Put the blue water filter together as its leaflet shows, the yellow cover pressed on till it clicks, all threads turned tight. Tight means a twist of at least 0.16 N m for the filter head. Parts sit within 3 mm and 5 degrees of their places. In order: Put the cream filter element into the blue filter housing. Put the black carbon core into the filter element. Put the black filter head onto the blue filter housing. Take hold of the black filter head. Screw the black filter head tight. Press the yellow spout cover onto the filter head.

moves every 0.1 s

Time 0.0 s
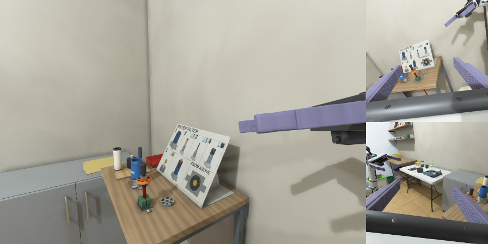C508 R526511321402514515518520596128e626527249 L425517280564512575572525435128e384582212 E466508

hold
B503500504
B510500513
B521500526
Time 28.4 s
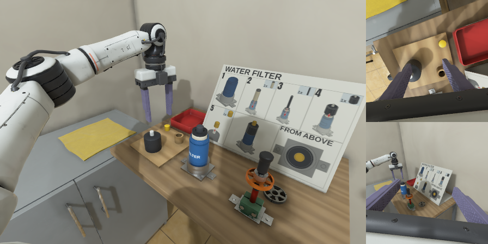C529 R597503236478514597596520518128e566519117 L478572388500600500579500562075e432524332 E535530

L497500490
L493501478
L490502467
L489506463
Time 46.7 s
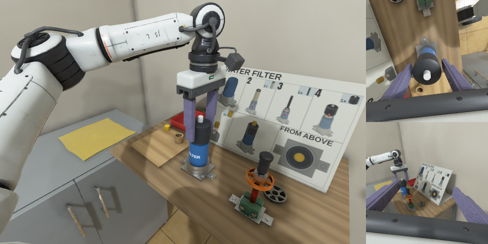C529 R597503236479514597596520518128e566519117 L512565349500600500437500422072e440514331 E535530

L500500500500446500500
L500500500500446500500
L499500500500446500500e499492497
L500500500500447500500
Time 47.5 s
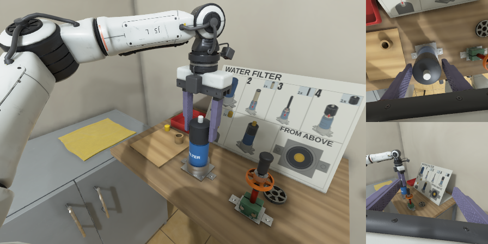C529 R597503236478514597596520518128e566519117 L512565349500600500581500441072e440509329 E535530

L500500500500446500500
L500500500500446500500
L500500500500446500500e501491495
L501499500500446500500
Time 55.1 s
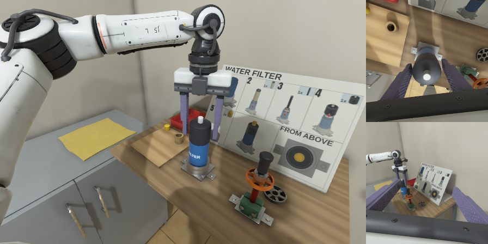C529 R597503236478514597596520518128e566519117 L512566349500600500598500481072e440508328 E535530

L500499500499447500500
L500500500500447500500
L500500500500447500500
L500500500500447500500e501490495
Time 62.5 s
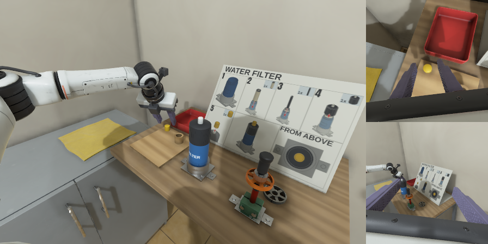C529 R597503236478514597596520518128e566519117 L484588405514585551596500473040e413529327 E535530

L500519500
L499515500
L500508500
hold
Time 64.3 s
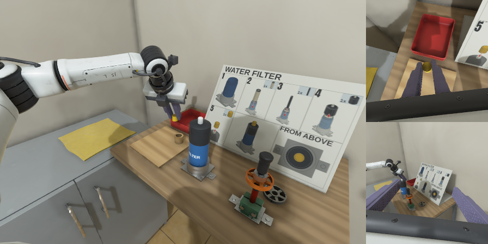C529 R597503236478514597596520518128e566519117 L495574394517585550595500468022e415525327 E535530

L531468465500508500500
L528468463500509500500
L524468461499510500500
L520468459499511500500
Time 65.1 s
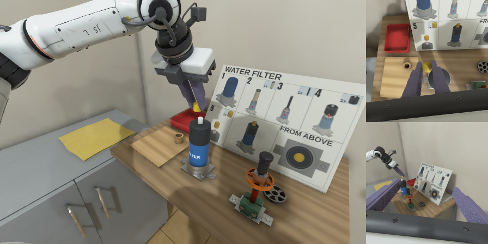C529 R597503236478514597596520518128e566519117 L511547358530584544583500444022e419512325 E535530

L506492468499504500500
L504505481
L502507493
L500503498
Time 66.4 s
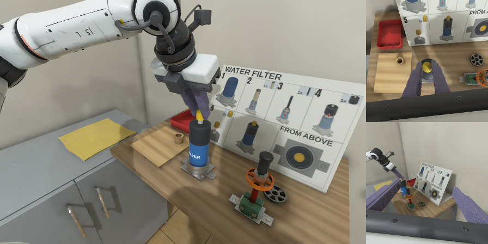C529 R597503236478514597596520518128e566519117 L512551350531585543581500442022e418511324 E535530

L500509500
L500509500
L500509500
L500508500
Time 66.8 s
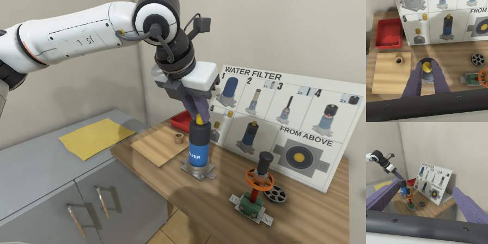C529 R597503236478514597596520518128e566519117 L512553351532584544581500442022e418513325 E535530

L500511500
L500512500
L500513500
hold
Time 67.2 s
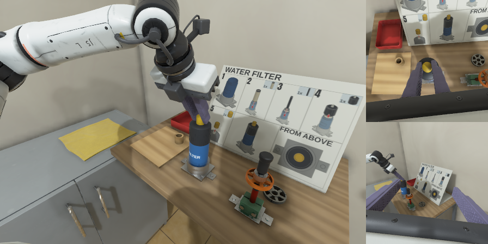C529 R597503236478514597596520518128e566519118 L512553351532583545581500442022e418513325 E535530

L500512500
L500509500
L500505500
L500501500
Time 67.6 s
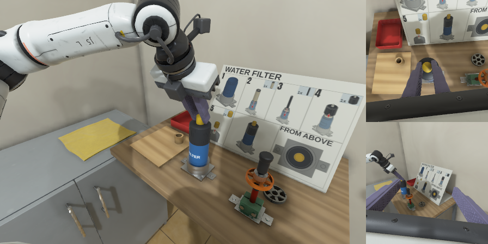C529 R597503236479514597596520518128e566519117 L512553350531584544581500442022e418513324 E535530

L500498500
hold
hold
L500497500500500500538
hold
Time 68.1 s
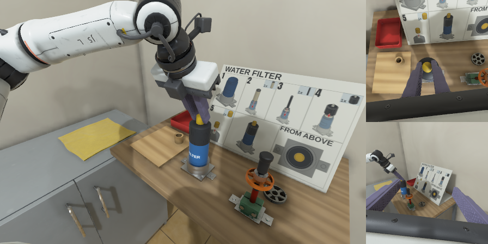C529 R597503236479514597596520518128e566519117 L512553350531585543581500442022e418513324 E535530

hold
hold
hold
hold
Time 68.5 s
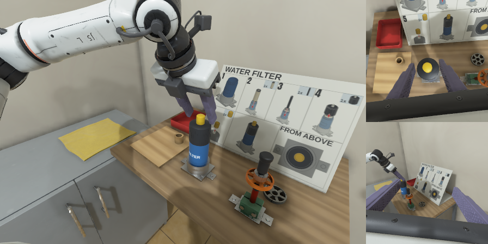C529 R597503236478514597596520518128e566519117 L512552350531585543581500442060e418512324 E535530

L500500500
L500492500
L499481499
L492471497
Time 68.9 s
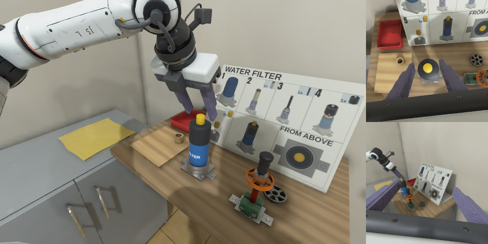C529 R597503236478514597596520518128e566519117 L512548350531585543581500442060e419511324 E535530

L483466495e491491491
L472470492e482496489
L464477488e476503489
L462482488e475507489
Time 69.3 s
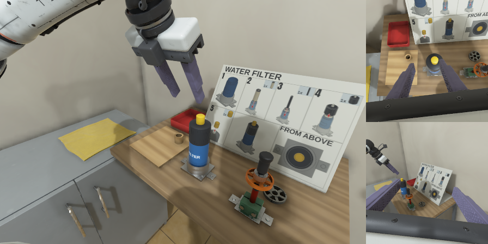C529 R597503236478514597596520518128e566519117 L501536347531585543581500442060e412510320 E535530

L465485489
L473489491
L482493494
L491497497
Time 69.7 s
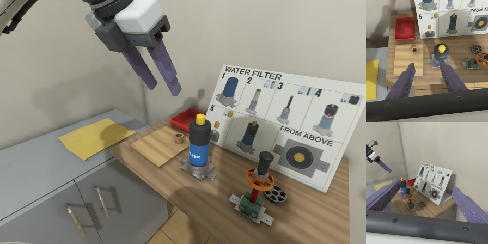C529 R597503236478514597596520518128e566519117 L489530343531585543581500441060e404513316 E535530

hold
hold
hold
hold
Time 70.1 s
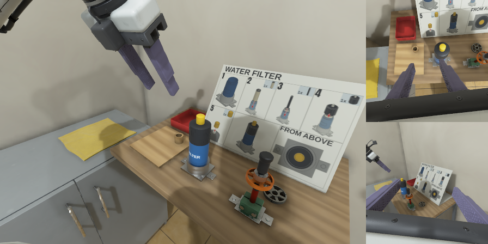C529 R597503236478514597596520518128e566519117 L488530343531585543581500442060e404513316 E535530

hold
hold
hold
hold
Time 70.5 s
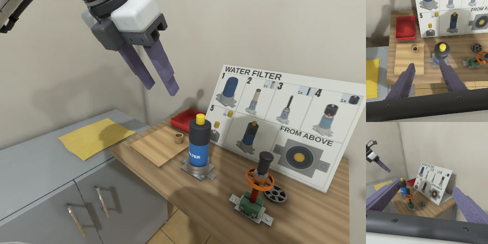C529 R597503236478514597596520518128e566519117 L488530343531585543581500442060e404513316 E535530

done
